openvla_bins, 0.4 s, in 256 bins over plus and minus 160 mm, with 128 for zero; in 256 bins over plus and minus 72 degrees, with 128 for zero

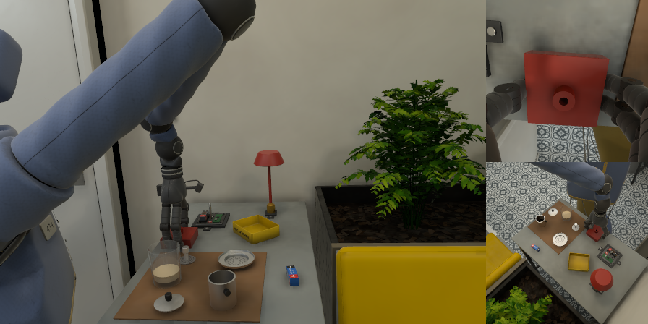R -189 213 1079, 6 97 23, -11 24 -97, 85, tips 0 -57 177, 15 50 178, -15 50 178. Base. Camera 1279, -6 -97 -22

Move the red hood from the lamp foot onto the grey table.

128 128 128 128 127 128 157 128 119 128 128 136 128 128 136 128 128 128 128
